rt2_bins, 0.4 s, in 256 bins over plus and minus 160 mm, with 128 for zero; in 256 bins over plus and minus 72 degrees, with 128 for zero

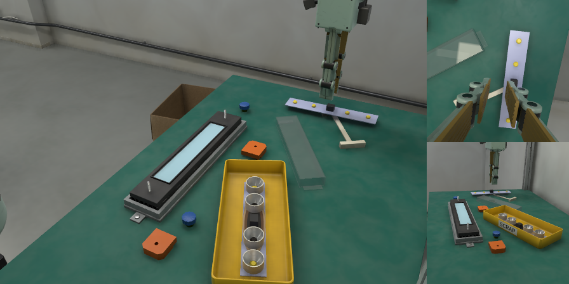R 677 -707 103, -1 1 -100, 100 -1 -1, 30. Camera -242 -914 578, 70 42 -57, 49 -87 -4

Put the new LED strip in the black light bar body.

0 152 127 115 128 128 131 211
